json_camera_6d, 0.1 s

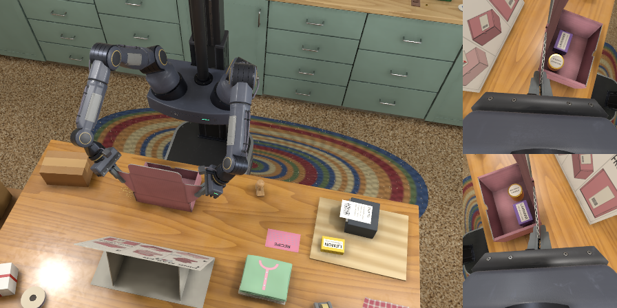R -415 96 1754, 56 69 46, -48 72 -50, 2. L -124 147 1714, -62 49 61, -7 -81 58, 2. Base. Camera 1627, -1 -58 -82
{"right": {"position": [-0.415, 0.096, 1.754], "rotation": [0.676, -0.063, -0.734, -0.480, 0.719, -0.503], "gripper": 0.002}, "left": {"position": [-0.124, 0.147, 1.714], "rotation": [-0.782, -0.313, -0.538, -0.073, -0.813, 0.578], "gripper": 0.002}, "base": [0.000, 0.000, 0.000]}

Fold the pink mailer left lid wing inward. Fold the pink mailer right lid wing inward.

{"right": {"position": [-0.411, 0.092, 1.758], "rotation": [0.605, 0.026, -0.795, -0.618, 0.646, -0.449], "gripper": 0.000}, "left": {"position": [-0.127, 0.141, 1.719], "rotation": [-0.765, -0.214, -0.608, -0.228, -0.793, 0.565], "gripper": 0.000}, "base": [0.000, 0.000, 0.000]}
